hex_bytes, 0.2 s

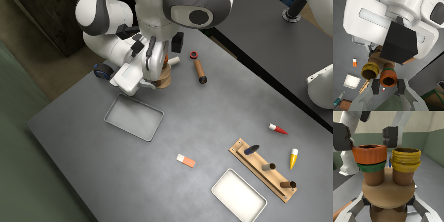R -41 570 322, 82 0 -57, -57 0 -82, 58. L -29 482 335, 0 100 0, 24 0 97, 31. Camera 1591, -3 94 34, 100 4 0

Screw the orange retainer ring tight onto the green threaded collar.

8008007FE7FF8008005467FC80F7F77FB7FCCDDAC3
